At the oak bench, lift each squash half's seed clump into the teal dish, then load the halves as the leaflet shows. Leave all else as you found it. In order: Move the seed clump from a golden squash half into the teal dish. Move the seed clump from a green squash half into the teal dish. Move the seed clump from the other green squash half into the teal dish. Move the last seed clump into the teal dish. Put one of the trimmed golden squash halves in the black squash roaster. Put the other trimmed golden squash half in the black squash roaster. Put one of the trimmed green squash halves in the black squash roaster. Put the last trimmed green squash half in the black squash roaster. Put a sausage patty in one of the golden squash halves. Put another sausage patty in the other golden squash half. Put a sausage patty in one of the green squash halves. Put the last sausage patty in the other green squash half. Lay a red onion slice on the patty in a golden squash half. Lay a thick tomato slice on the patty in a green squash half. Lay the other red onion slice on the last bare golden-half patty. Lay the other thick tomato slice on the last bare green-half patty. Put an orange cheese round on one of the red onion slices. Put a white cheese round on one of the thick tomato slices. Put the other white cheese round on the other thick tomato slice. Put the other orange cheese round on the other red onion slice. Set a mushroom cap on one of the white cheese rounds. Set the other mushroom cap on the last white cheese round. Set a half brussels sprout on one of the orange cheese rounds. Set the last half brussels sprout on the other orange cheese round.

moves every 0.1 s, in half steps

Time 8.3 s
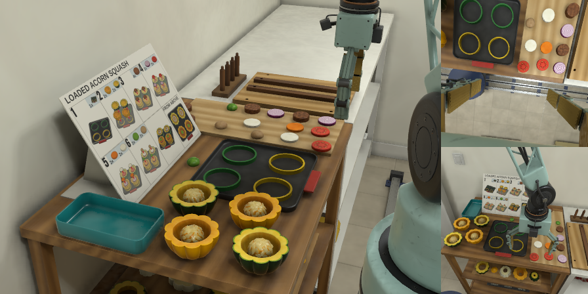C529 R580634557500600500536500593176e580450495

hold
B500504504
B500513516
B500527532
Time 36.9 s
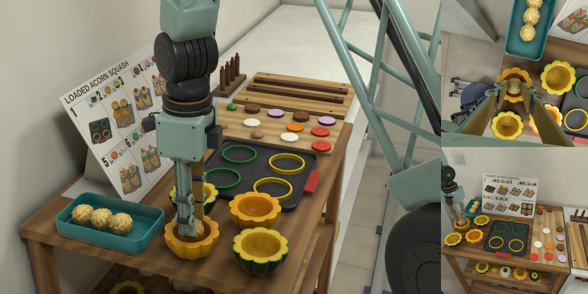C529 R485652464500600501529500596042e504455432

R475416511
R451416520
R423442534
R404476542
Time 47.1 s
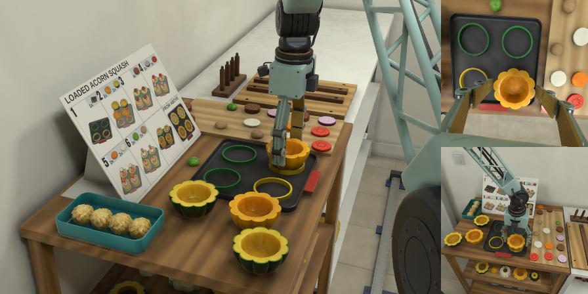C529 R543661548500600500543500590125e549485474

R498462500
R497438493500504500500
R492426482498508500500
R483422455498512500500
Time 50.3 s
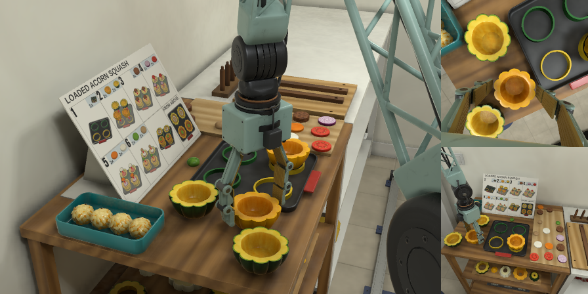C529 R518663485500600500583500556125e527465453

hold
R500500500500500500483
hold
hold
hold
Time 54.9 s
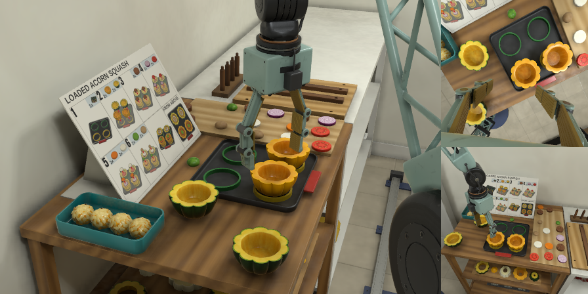C529 R528639502500600502583499556124e540454444

R478482388
R478490387
R478498387
R480506387
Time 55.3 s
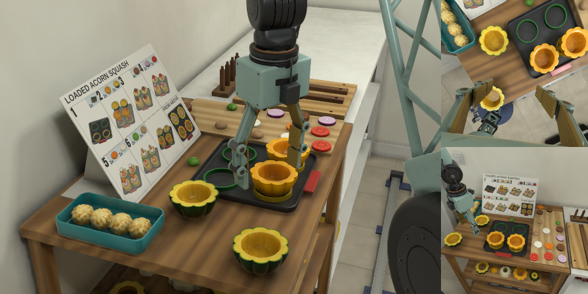C529 R523637479500600502583498556124e536445432

R478514388
R479524391
R481536401
R485548419
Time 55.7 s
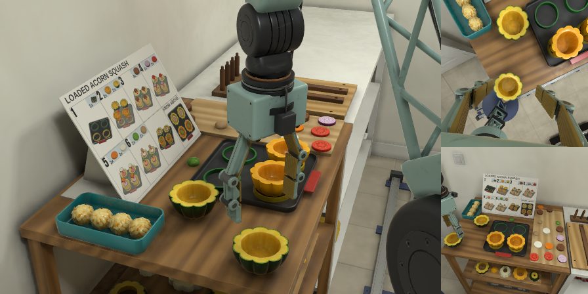C529 R519643458500600502583499556124e530443428

R491554449
R496552472
R500540490
R501524496
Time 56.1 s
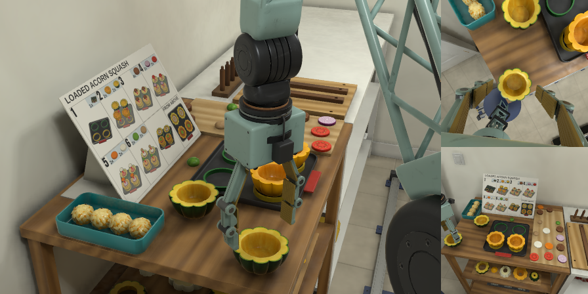C529 R519652452500600500583500556124e525450435

R500510500
R500504500
hold
hold
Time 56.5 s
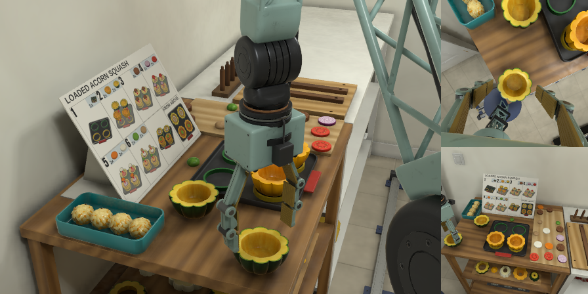C529 R519653452500600500583500556124e524451437

R500512500
R500526500
R502536500
R502536498
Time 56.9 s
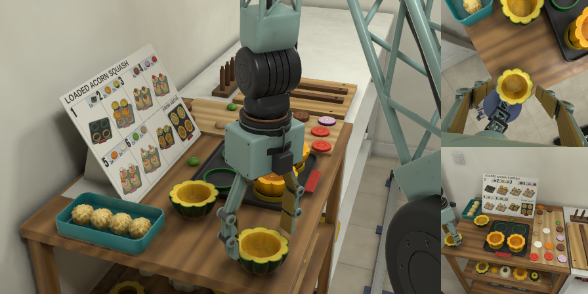C529 R519658452500600500583500556124e523455441

R500530500
R500522500
R500512500
R500508500
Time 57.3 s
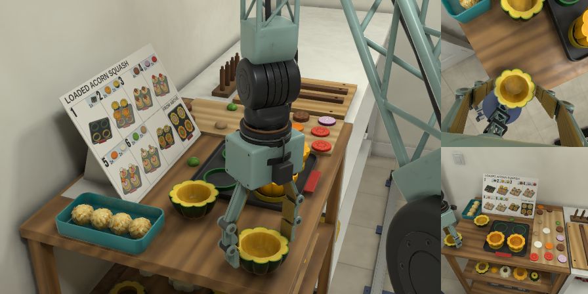C529 R519662452500600500583500556124e521460446

hold
hold
hold
R500500500500500500484
hold
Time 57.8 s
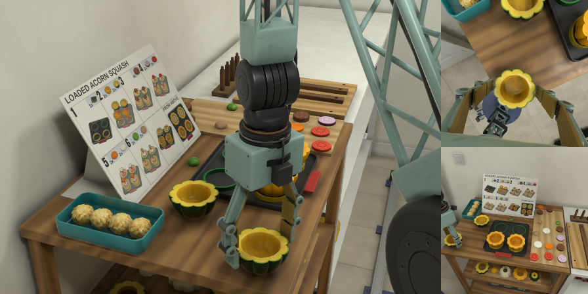C529 R519663452500600500583500556124e521460446

hold
hold
hold
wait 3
R500486500
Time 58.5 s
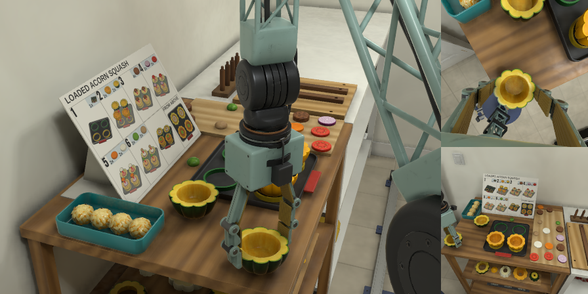C529 R519663452500600500583500556110e521460446

R499472504
R500452518
R497442540
R497440569
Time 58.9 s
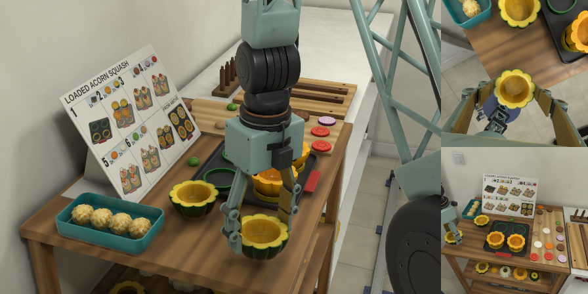C529 R518654456500600500583500556110e525453439

R494448591
R494462609
R493472613
R493480613
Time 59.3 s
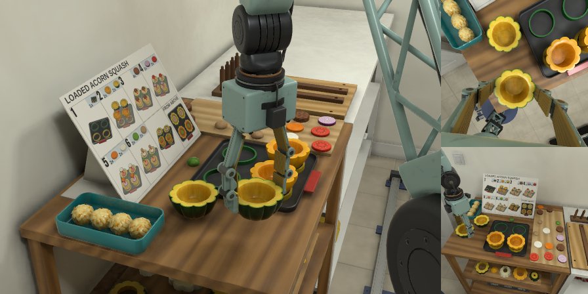C529 R517646476500600498583501556110e530451438

R493484615
R493488615
R493490615
R493494615
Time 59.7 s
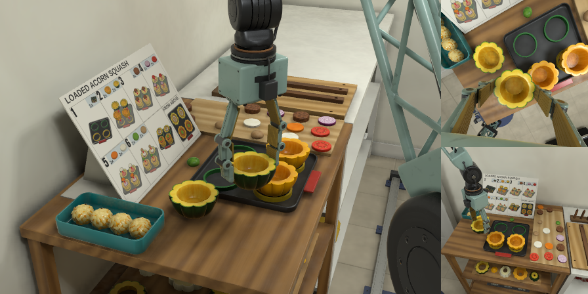C529 R516643500500600498583501556110e531456445

R493498615
R493500615
R493502615
R493504615
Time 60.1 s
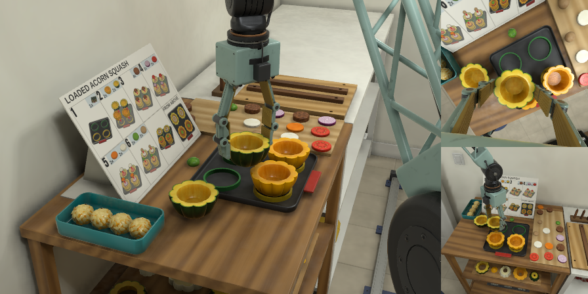C529 R514642524500600498583501556110e532465455

R493510615
R493516615
R494524611
R492536601
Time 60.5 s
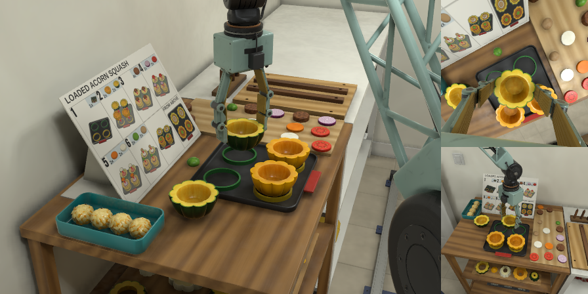C529 R513645547500600497583501556110e531479466

R493546585
R496554556
R497554532
R497546512
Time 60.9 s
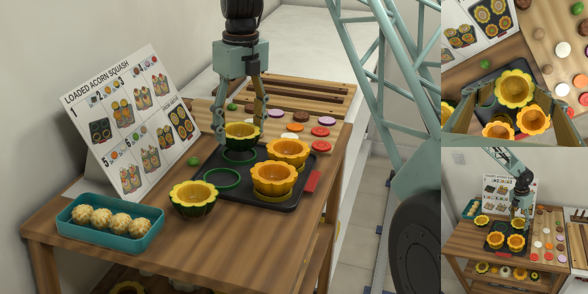C529 R512655560500600498583501556110e531492476

R499534504
R500520498
R500512498
hold
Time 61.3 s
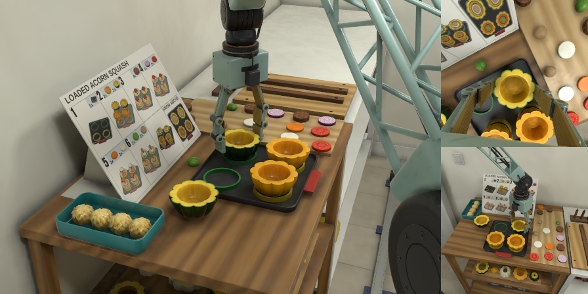C529 R512661560500600500583500556110e530495477

hold
hold
R500500500500500500515
hold
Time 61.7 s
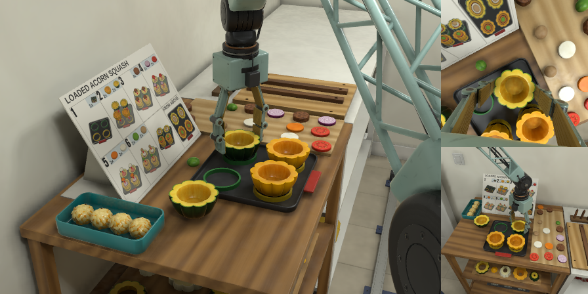C529 R512661560500600500583500556110e530495477

hold
hold
hold
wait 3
R500484500
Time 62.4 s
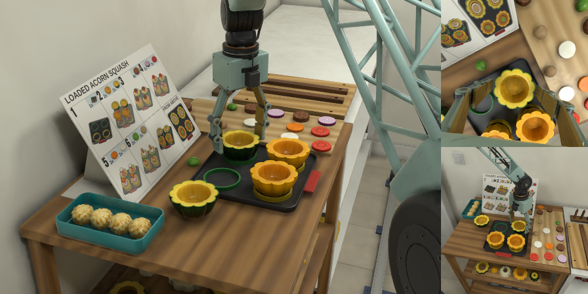C529 R512661560500600500583500556125e530495477

R500464500
R500440490500502500500
R499430475500504500500
R496430446500510500500
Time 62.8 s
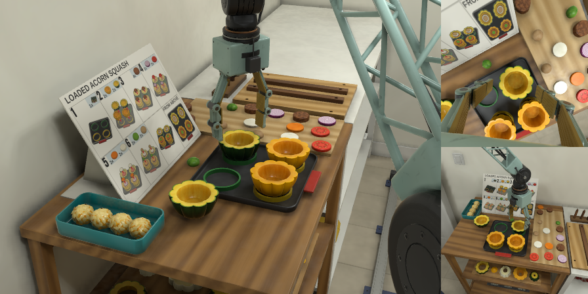C529 R512649557500600501584500554125e531487472

R492440416498514500500
R484460398498518500500
R475474394498520500500
R467486392496520499500
